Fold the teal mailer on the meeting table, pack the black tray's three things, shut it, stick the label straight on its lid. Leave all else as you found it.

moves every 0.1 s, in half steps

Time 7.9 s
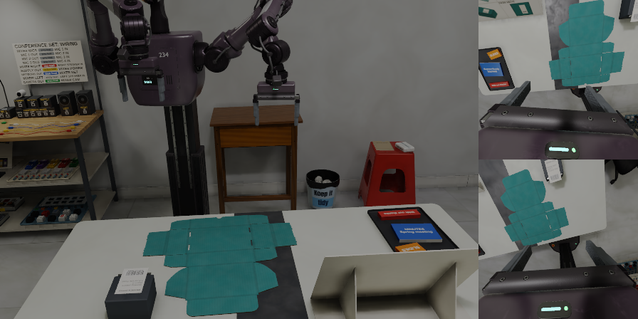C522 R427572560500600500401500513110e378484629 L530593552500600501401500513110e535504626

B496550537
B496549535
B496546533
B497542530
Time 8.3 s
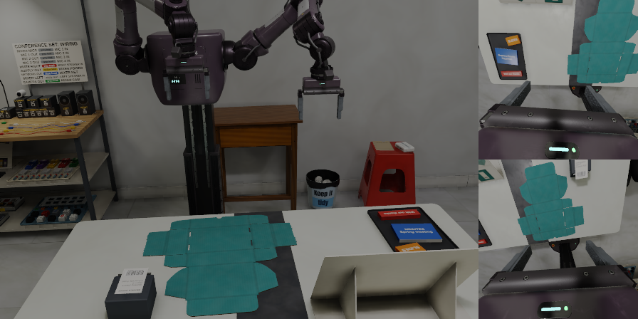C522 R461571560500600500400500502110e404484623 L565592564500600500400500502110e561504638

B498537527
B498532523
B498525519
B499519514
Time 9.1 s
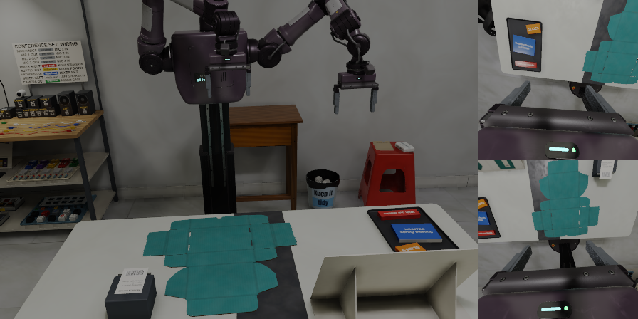C522 R489571563500600500400500493110e427484621 L592592576500600500400500493110e581504649

hold
hold
hold
hold
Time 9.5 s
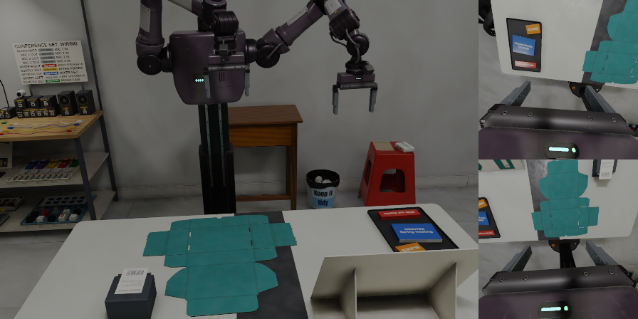C522 R488571563500600500400500493110e427484620 L591593576500600500400500493110e581504649

hold
hold
hold
R496496502500500500460 L496494502500500500460
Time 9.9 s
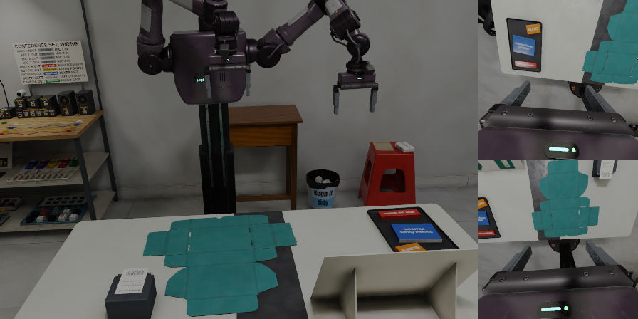C522 R489571563500600500400500493110e427484620 L592592576500600500400500493110e581504649

R498494504500500500460 L498492504500500500460
R500494504500500500460 L500494504500500500460
L500498504500500500460
R496498502500500500460 L498498502500500500460
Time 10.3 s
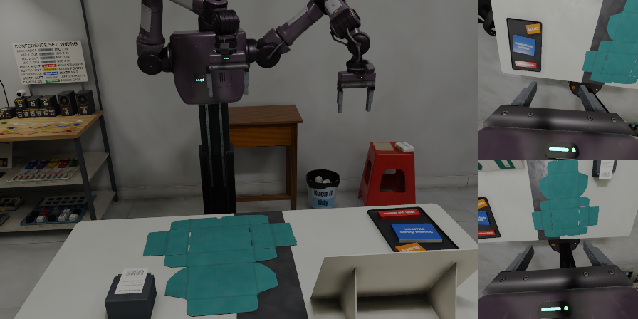C522 R489571563500600500400500493100e427484621 L592592576500600501400500493085e581504649

R496500502500500500460 L496498502500500500460
R496500502500500500460 L496498502500500500460
R496500504500500500460 L496498504500500500460
R498498504500500500460 L498498504498500500460
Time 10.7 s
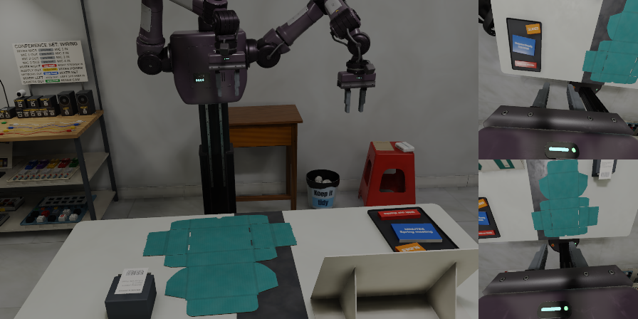C522 R489571563499600501400499493035e427484621 L592592576499600501400499493027e581504649

R498498504498500500465 L498498504498500500473
hold
hold
hold
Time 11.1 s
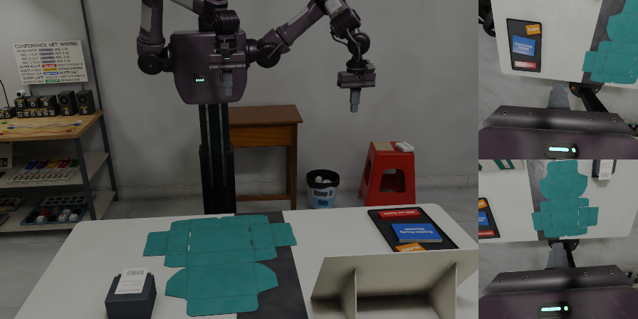C522 R489571563499600500400499493000e427484621 L592592576499600500400499493000e581504650

hold
R494498504 L496496504
hold
L496496506
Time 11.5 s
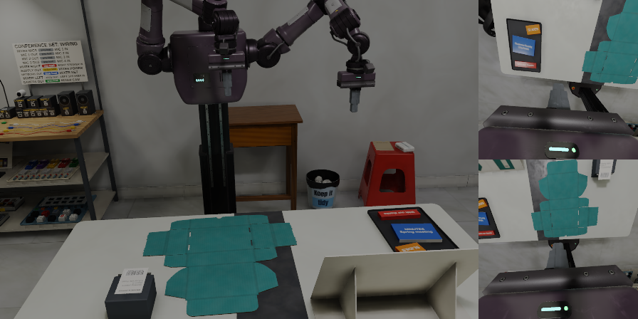C522 R488571563499600500400499493000e427484621 L591592576499600500400499493000e581504650

hold
hold
hold
L500500502
L506502504500496500500
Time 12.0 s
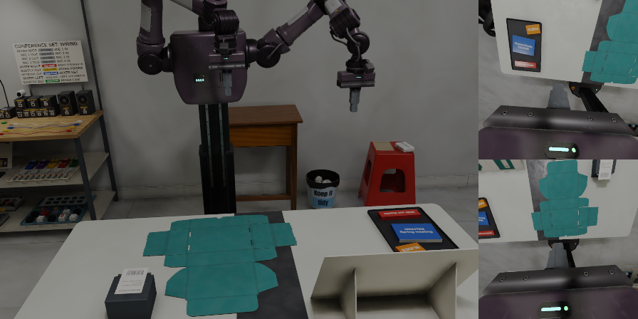C522 R488571563499600500400499493000e427484621 L592592576499600500400499493000e581504650

L514506507498492502500
L521512512496490502500
L531520514494486504500
L537528519494482506500
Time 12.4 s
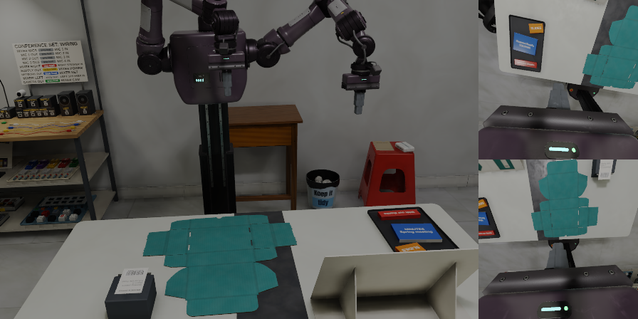C522 R488571563499600500400499493000e427484621 L597595578497600497401497485000e584508653

L539538521494480506500
L538550523493478508500e532554522
L536562525495476510500e535564521
L530576526497476510500e533570518
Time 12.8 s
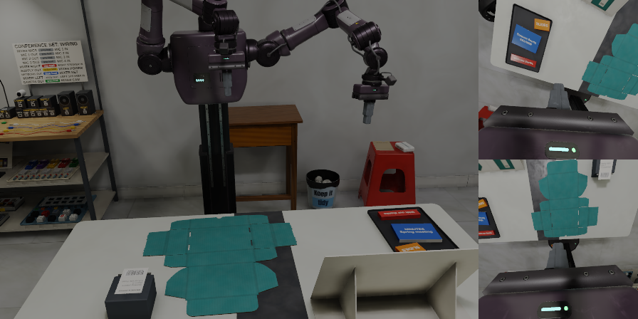C522 R488571563499600500400499493000e427484621 L606606582492599492406490469000e591519659

L520588524497476510500e531578516
L506600523499476512500e527586510
L491608517501480512500e522590500
L475616508503484510500e519600493
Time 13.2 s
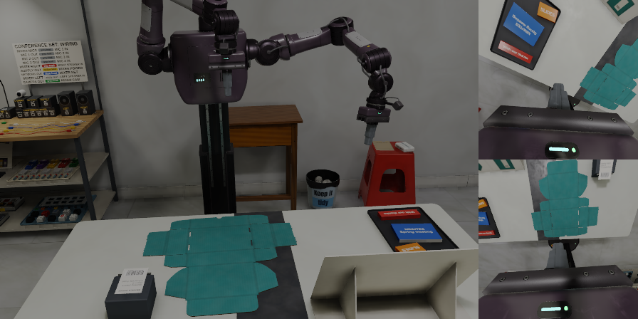C522 R488571563499600500400499493000e427484621 L608629586484598489414481453000e597537662

L460620501503490510500e511606483
L442620492503494510500e506606474
L427616483505498508500e495604466
L414610476508504505500e485600453
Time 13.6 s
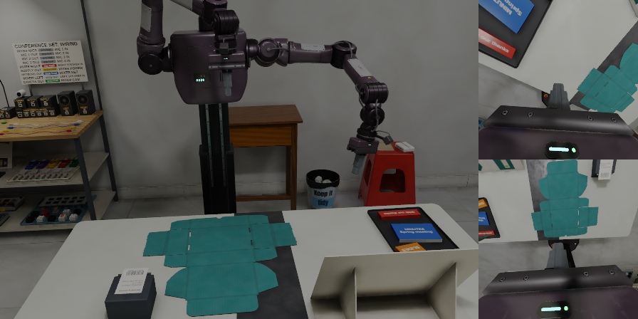C522 R488571563499600500400499493000e427484621 L597656584477597492419476447000e598559657

L402602469506508502500e480590440
L394590464506512500500e471582436
L389578460506516498500e463574429
L389566458504518496500e459560425
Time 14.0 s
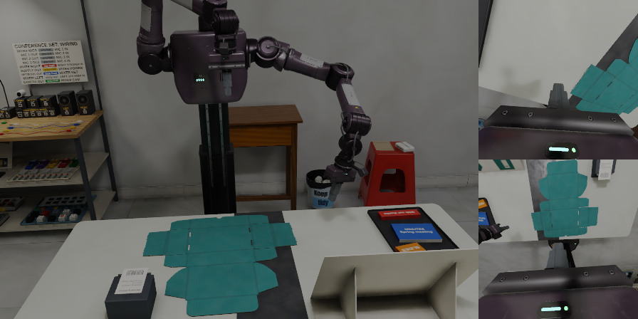C522 R488571563499600500400499493000e427484621 L574677576475597500414478454000e592577643

L393552456503520492500e455548425
L399540456501522490500e449542424
L405530457499524488500e449530428
L415520460497524488500e449520430
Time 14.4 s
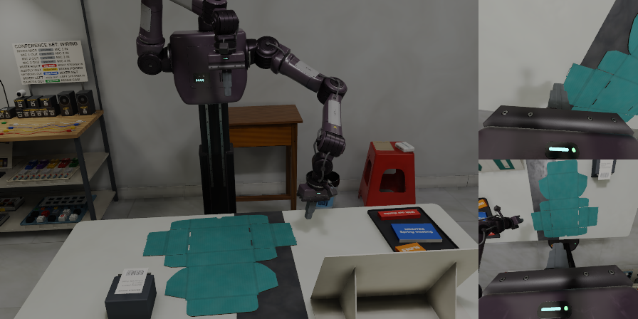C522 R488571563499600500400499493000e427484621 L554687567481598505407483467000e582587627

L425512460495522488500e451512436
L435506463495520486500e452508442
L442500466495518486500e456504449
L452496468495516488500e459500457
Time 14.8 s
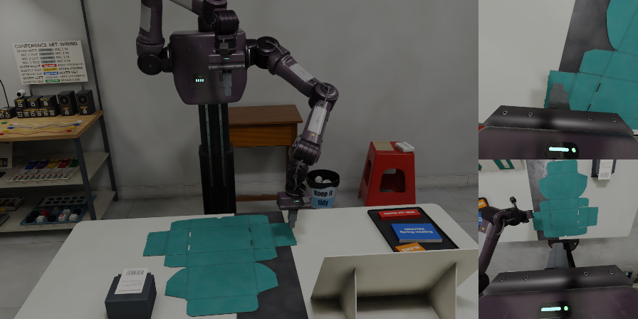C522 R488571563499600500400499493000e427484621 L537690557493600504401493485000e572588614

L464494473495512490500e466498465
L471494480495510492500e472498474
L479496488496508494500e479498480
L486496493
